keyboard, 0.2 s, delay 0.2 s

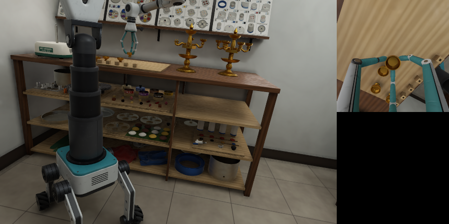R -268 127 1598, 0 100 0, -11 0 -99, 42, tips 0 -27 199, 24 13 199, -24 14 199. Base. Camera 1016, 3 33 94, 100 -10 0

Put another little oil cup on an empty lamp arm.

> a2 r1 s1 x15 B -11 -9 -2.0
